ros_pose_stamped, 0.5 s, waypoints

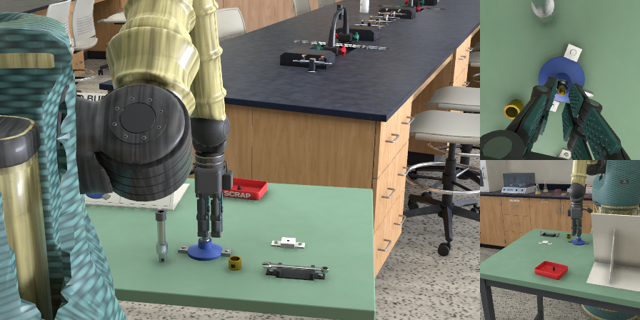R 605 -302 925, 0 0 -100, 99 -12 0, 19. Camera -848 -328 1575, 95 -3 -32, -3 -100 0
pose: {position: {x: 0.6055, y: -0.3020, z: 0.9251}, orientation: {x: -0.747, y: -0.664, z: -0.001, w: 0.001}}
gripper: {position: 0.0191}

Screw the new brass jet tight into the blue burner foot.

pose: {position: {x: 0.6149, y: -0.2978, z: 0.9257}, orientation: {x: -0.376, y: -0.927, z: -0.001, w: 0.002}}
